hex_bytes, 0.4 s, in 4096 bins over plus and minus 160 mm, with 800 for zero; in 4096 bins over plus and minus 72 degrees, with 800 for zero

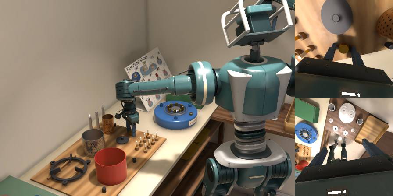R 593 584 1891, 0 100 0, 99 0 12, 110. L -120 1074 1677, 0 100 -1, -51 1 86, 46. Base. Camera 1101, -1 46 89, 100 3 0

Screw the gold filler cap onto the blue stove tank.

800800800800800800000800800800800800800FF0800800800
